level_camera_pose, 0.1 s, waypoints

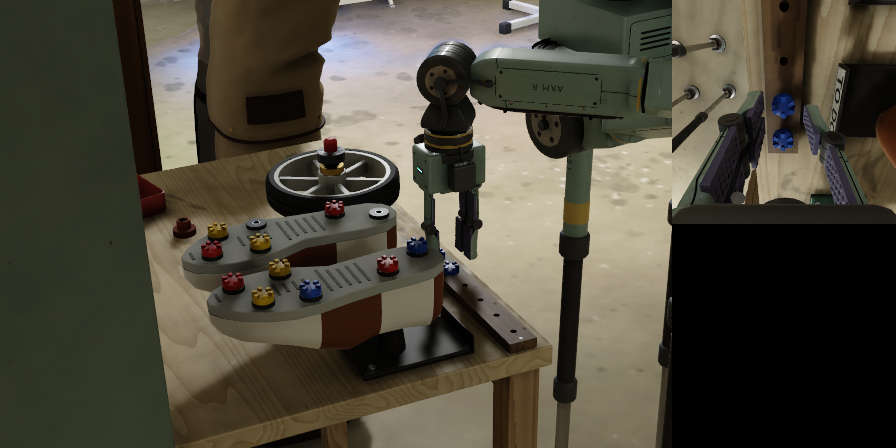R 119 701 1364, 0 100 0, -93 0 -37, 36. Base. Camera 756, -2 44 90, 100 5 0
R530675591500600500407500463036 B500500500

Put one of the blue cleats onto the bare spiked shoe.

R530678591500600500407500464036 B501500500
